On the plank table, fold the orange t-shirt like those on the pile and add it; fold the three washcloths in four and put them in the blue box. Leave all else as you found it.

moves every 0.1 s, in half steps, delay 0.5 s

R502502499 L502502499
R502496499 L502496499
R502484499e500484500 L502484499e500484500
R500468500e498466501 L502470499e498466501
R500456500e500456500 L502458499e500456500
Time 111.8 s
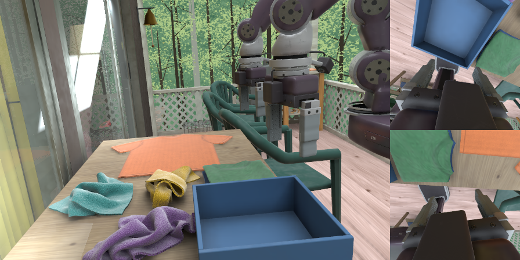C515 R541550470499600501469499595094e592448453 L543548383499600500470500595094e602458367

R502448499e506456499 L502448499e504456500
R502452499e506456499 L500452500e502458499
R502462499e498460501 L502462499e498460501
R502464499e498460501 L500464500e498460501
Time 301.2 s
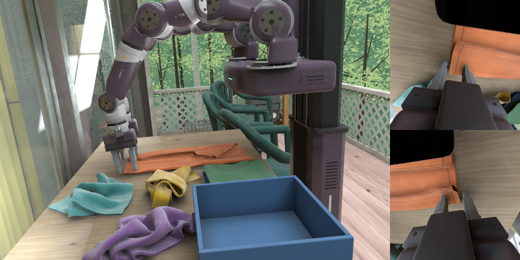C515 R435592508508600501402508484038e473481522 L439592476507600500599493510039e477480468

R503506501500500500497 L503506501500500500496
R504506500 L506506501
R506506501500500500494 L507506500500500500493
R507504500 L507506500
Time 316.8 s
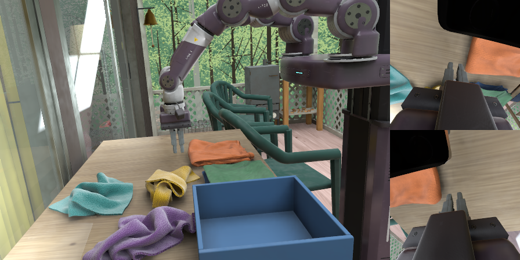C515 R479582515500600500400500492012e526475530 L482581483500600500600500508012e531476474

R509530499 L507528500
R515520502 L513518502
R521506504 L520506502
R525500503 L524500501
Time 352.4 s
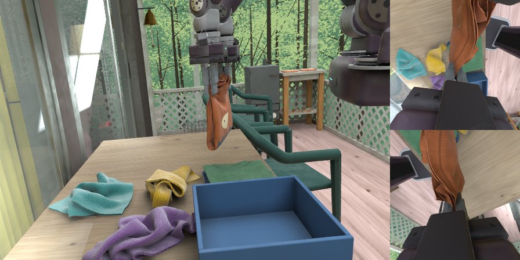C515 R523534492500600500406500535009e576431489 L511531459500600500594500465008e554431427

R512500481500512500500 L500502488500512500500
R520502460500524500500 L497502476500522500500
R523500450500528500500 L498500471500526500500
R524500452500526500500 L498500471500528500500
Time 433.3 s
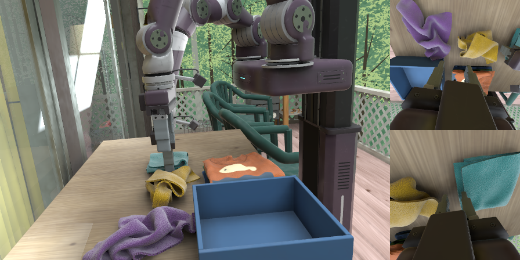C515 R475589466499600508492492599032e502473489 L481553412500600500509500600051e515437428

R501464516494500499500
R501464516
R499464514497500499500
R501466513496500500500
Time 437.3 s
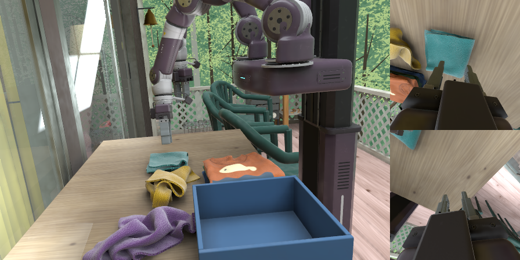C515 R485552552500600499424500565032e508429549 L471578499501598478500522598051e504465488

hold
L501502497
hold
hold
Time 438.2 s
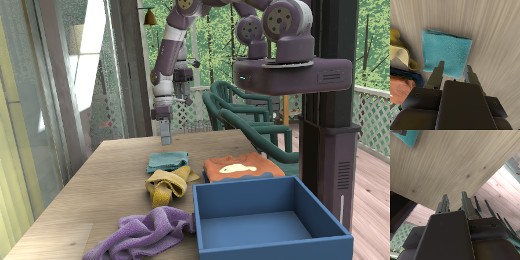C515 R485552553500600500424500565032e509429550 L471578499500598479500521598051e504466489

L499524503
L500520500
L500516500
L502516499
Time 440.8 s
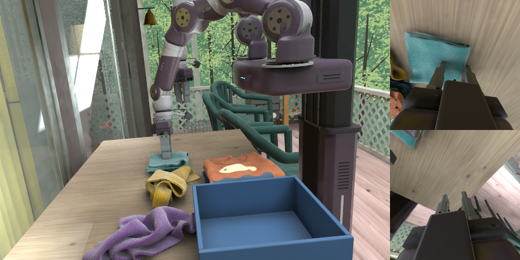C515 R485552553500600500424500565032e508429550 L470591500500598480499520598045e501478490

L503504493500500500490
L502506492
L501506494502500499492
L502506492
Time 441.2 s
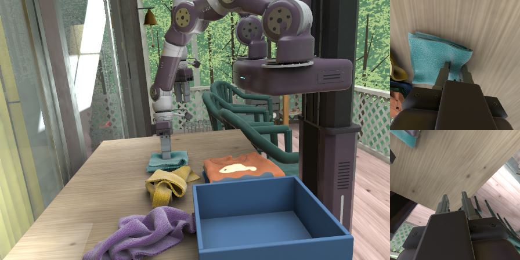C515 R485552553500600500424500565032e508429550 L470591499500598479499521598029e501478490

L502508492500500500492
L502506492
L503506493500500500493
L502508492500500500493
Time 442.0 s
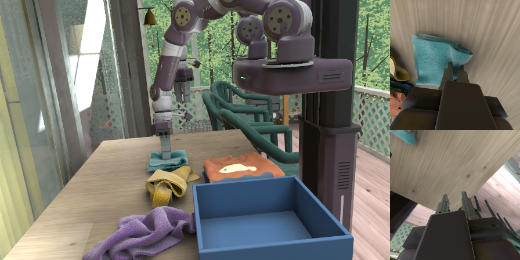C515 R485552553500600500424500565032e508429550 L469591498500598479499521598014e501477489

hold
hold
L502494496
L502488496
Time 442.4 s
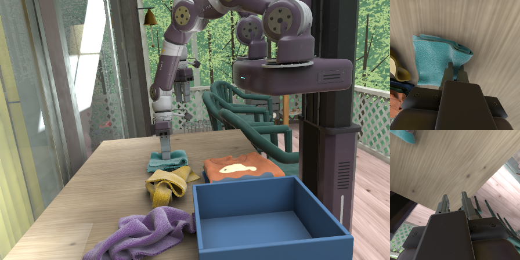C515 R485552553500600500424500565032e508429550 L469591497500598479499521598013e501477489

L502484496
L502480496
L503474493502498499500
L504468491
L504466488502498499500
L503466489
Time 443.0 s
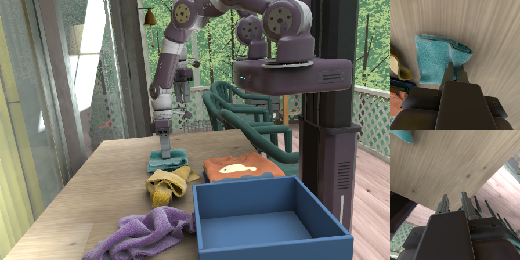C515 R485552553500600500424500565032e508429550 L469589497500598479499521598012e501475488

L503466489501498497500
L504466488
L503464486502498499500
L504462483503498501500
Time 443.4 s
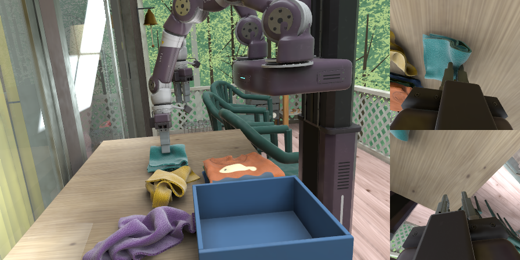C515 R485552553500600500424500565032e509429550 L470584495501598480498520598012e502470487

L505462481503498501500
L506462482503498501500
L504462483503498501500
L504462483503498498500
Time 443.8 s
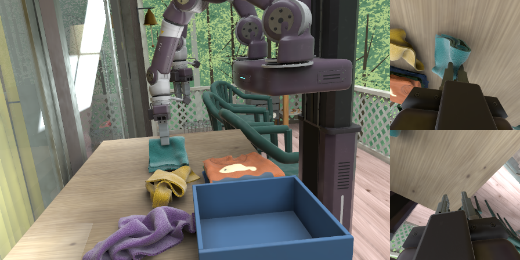C515 R485552553501600500424500565032e509429550 L470576493502598481498519598012e503462484

L506462482503498498500
L505462481503498501500
L509464476503498501500
L517466471503498501500
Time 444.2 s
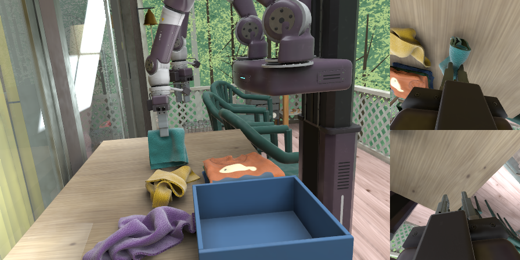C515 R485552553501600500424500565032e508429550 L471567489501599484496516599012e506454480

L520468467503498501500
L517468466504498500500
L518466468
L520468467502496499500
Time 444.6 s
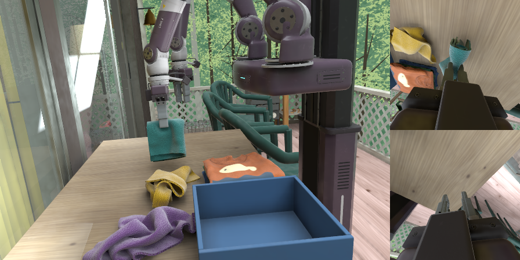C515 R485552553501600500424500565032e508429550 L472558485501599486495514599012e508447475

L520468467503496501500
L517470471503498501500
L512482481502498499500
L503494493
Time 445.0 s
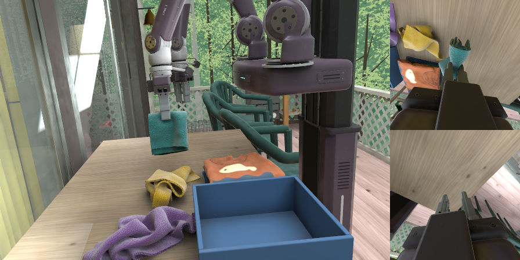C515 R485552553501600500424500565032e508429550 L475551479501599489494511599012e513439469

hold
L500502500
hold
hold
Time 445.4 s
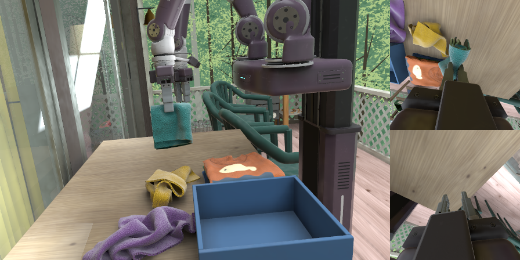C515 R485552552501600500424500565032e508429550 L479543472501600491492509599012e519432464

hold
hold
hold
hold
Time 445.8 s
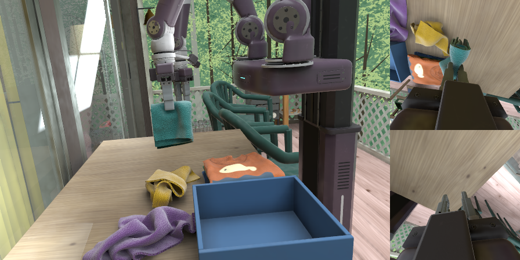C515 R485552553500600500424500565032e509429550 L479543471501600491492509599012e519432463

hold
hold
hold
hold
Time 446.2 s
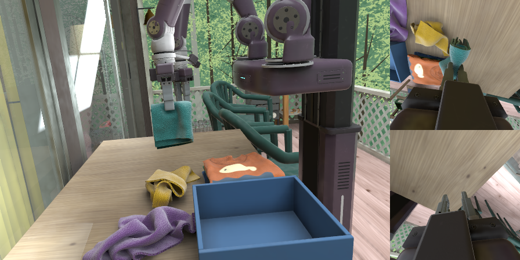C515 R485552553500600500424500565032e509429550 L479543471501600491492509599012e519432463

hold
L514498473503500501500
L527494448
L530492439
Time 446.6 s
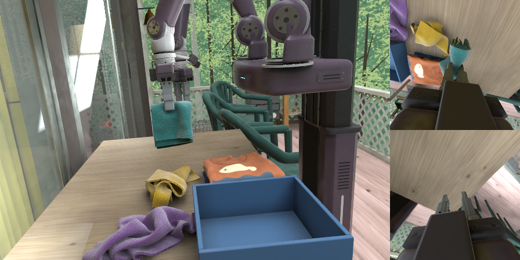C515 R485552553500600500424500565032e509429550 L479543471501600491492509599012e519432463

L529492437
L529492437500500500500
L530492439
L530492439500500500500
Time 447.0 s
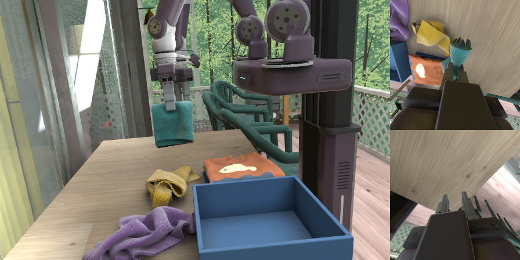C515 R485552553501600500424501565032e508429550 L481542467501600492492508599012e520431462

L529492437
L529494437500500500500
L529494440
L529492440
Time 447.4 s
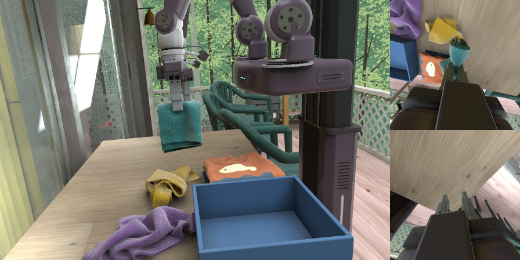C515 R485552553500600500424500565032e508429550 L487540453501600493492507599012e525427454

L530494439500500500500
L529496437
L529500437
L528502438
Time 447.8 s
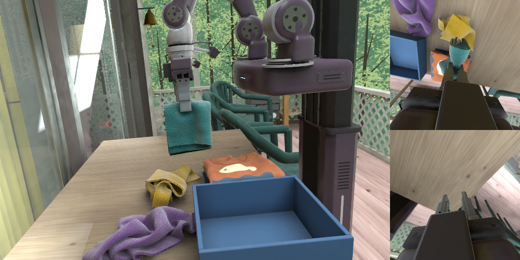C515 R485552552500600500424500565032e508429550 L493538440500600494492506599012e531424448

L529502437
L529500437502500499500
L529500437
L529502437
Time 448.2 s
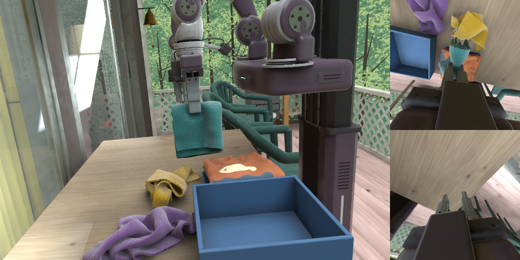C515 R485552552500600500424500565032e508429550 L499537426500600494492506600012e535422442

L529502437
L529502437
L528502436
L528502438500500500500
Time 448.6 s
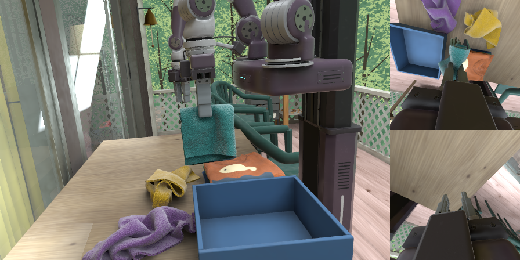C515 R485552552500600500424500565032e508429550 L505537413500600495492505600012e538422436

L528502438
L529504440
L526508444
L525508445
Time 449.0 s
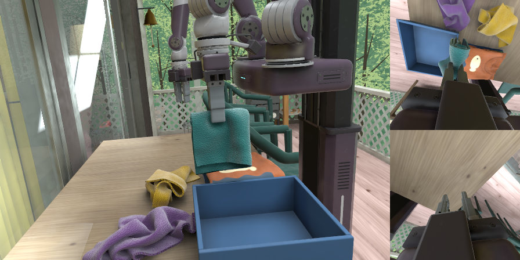C515 R485552552500600500424500565032e508429550 L511537399500600495492505600012e539423429

L525508445
L526510444
L524510448
L515506467
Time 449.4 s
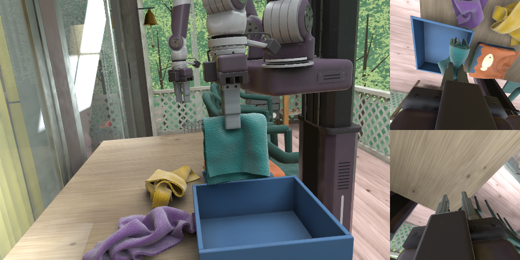C515 R485552552500600500424500565032e508429550 L517538386500600496492504600012e541424422

hold
hold
hold
hold
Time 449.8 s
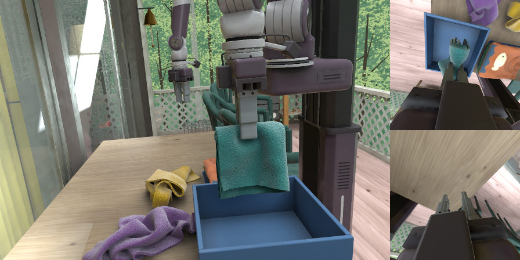C515 R485552552500600500424500565032e508429550 L523540374500600496492504600012e542427414

hold
hold
hold
hold
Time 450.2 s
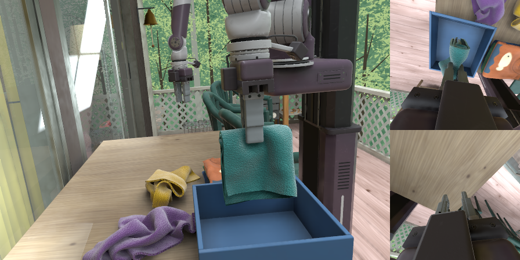C515 R485552552500600500424500565032e509429550 L524540371500600495492505600012e543428412

hold
hold
hold
hold
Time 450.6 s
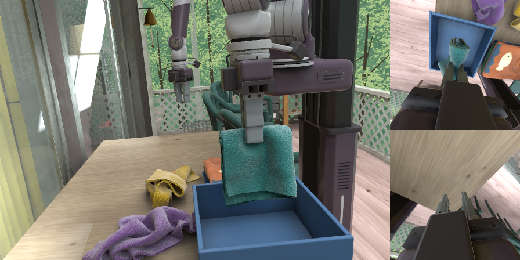C515 R485552552500600500424500565032e508429550 L524540371500600495492505600012e543428412

hold
hold
hold
hold
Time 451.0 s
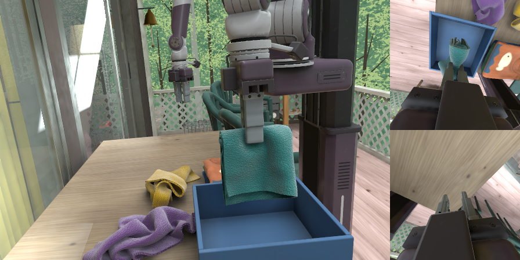C515 R485552552500600500424500565032e508429550 L524540371500600495492505600012e543428412

hold
hold
hold
hold
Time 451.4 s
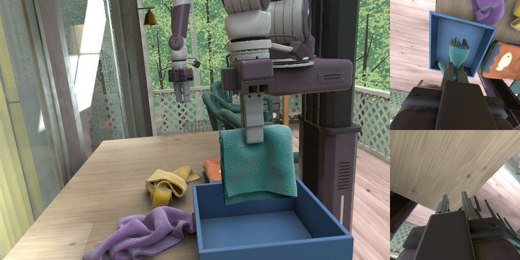C515 R485552552500600500424500565032e509429550 L524540371500600495492505600012e543428412

hold
L502516496
L505532492
L505538490
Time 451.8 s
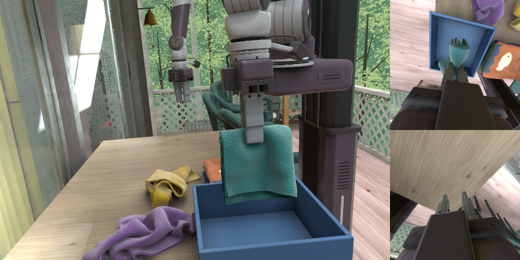C515 R485552552500600500424500565032e509429550 L524540371500600495492505600012e543428412

L506538491500498500500
L506538491
L505536490
L504534483
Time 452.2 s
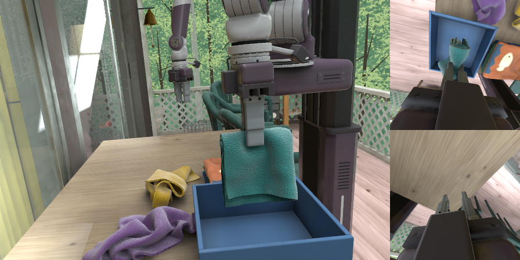C515 R485552552500600500424500565032e508429550 L524542370500600495492505600012e543429411

L502532477496500500500
L503532475
L503532475494500499500
L503530475494500499500
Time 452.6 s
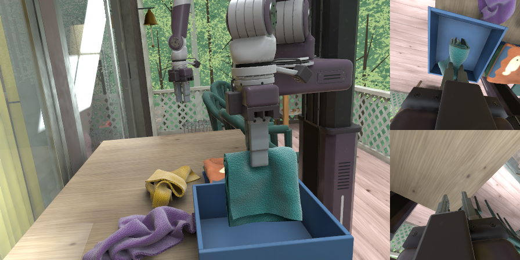C515 R485552552500600500424500565032e508429550 L525550368501600495492505600012e541435405

L502530477496500500500
L503526493496500500500
L502522511496500500500
L500518519496500500500
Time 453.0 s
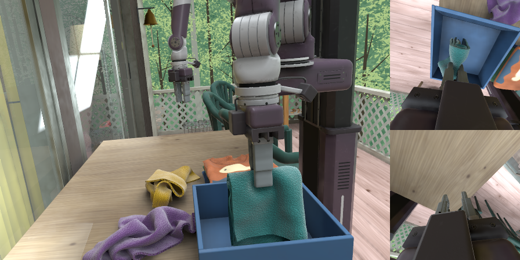C515 R485552552500600500424500565032e508429550 L526557362501600493492507599012e540440400

L498518520496500500500
L497520518496500500500
L498522520497500499500
L499522522
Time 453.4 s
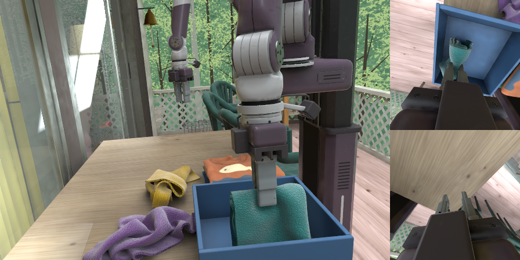C515 R485552552500600500424500565032e508429550 L526563359501600490492510599012e539446396

L500522523
L500522523
L499522524
L498522523
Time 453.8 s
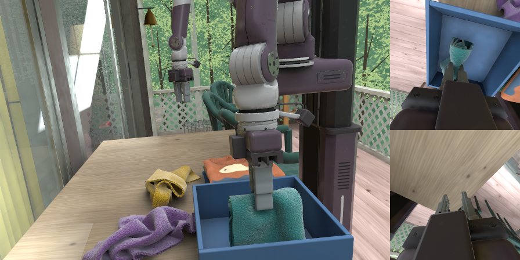C515 R485552552500600500424500565032e509429550 L526568364501599487492513599012e538448397

L500522523
L499522522
L500520519
L499520517
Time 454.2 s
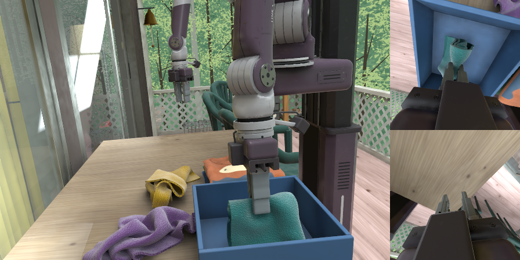C515 R485552552500600500424500565032e509429550 L525572368501599487492513599012e536451399

L499520517
L499520517
L499518517
L499518514
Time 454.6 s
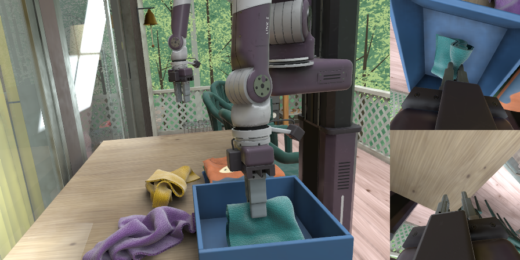C515 R485552552500600500424500565032e509429550 L525577373501599487492513599012e536455401

L501518509
L501518509
L501518509
L501518509503500501500
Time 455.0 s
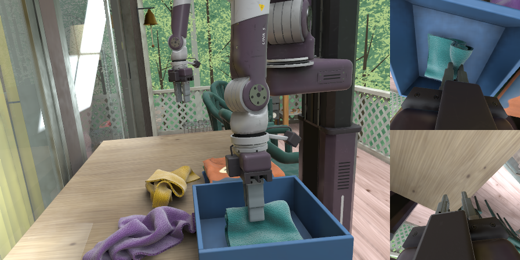C515 R485552552500600500424500565032e509429550 L525581377501599487492513599012e535458404

L501518509
hold
L499504503
hold
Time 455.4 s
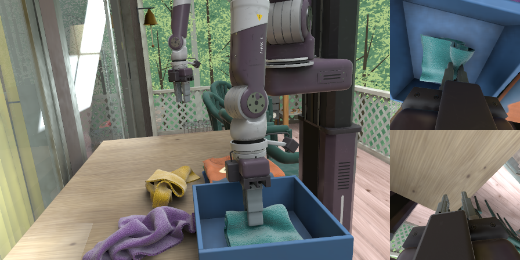C515 R485552552500600500424500565032e509429550 L525585379501599487492513599012e535462405

hold
L501504502502500499505
L500502504503500501510
L500502507503500501504
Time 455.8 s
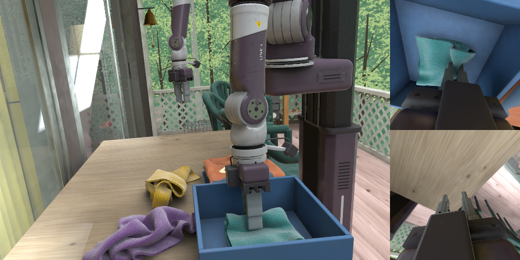C515 R485552552500600500424500565032e508429550 L524587380501599488492512599012e535464405

L500502504503500501504
L500500504504500500500
L500500504504500500509
L500500504
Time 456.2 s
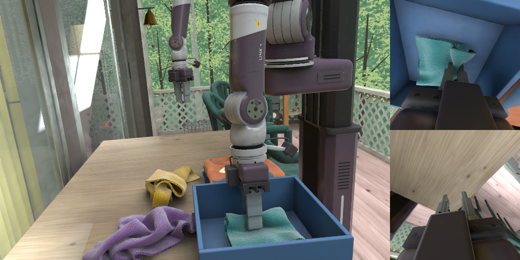C515 R485552552500600500424500565032e508429550 L524587380501599489492511599023e535464405

L500500504503500501500
L501500509507500500500
L498502513510500501500
L497502514508500502500
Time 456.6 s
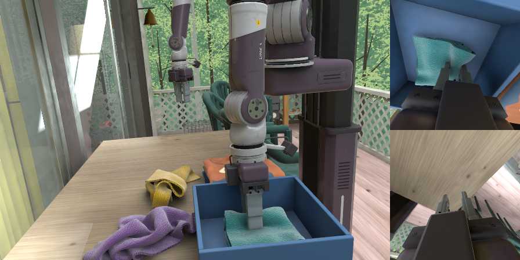C515 R485552552500600500424500565032e508429550 L524587381501600491492509599036e534463403

L499500514508500502500
L502488511
L503476505
L501468502
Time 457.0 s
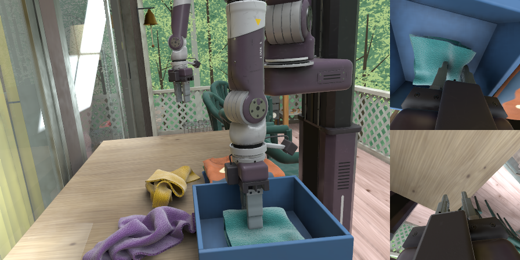C515 R485552552500600500424500565032e508429550 L524587383501600495492505600036e532462399

L501468502
L501462497
L502454492
L502456492
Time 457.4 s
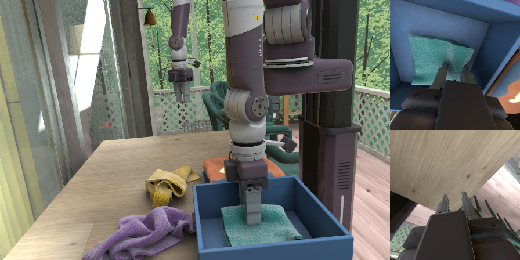C515 R485552552500600500424500565032e508429550 L524585385500600500492500600036e528460393

L503464493
L502466496
L501460494
L499454494
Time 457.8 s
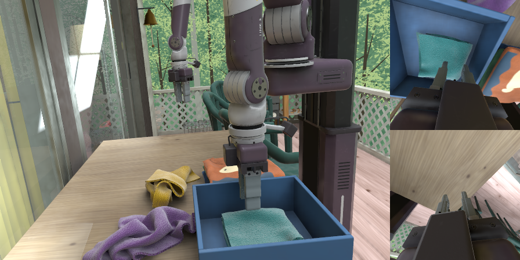C515 R485552552500600500424500565032e508429550 L524576384500600500492500600036e529452393

L495452496503506501500
L490454499503510501500
L487456498500512500500
L487462498500510500500
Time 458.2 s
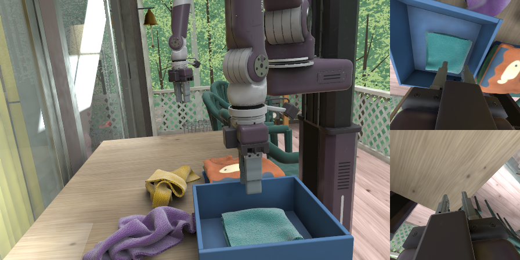C515 R485552552500600500424500565032e508429550 L524567383500600499492501600036e529442393

L494478499
hold
L500500500
hold
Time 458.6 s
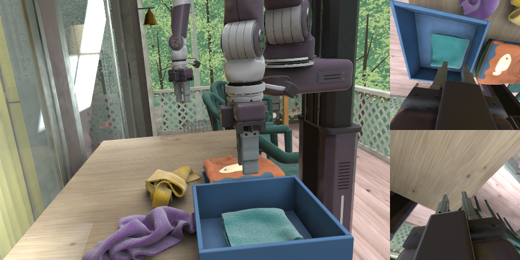C515 R485552552500600500424500565032e508429550 L523556382500600500497500600036e533434399

R499502498500496500500 L498502504500504500500
R499504487501484497500 L491502515500514500500
R496506474502472496500 L482500528500524500500
R496506470501466494500 L478498533502528499500
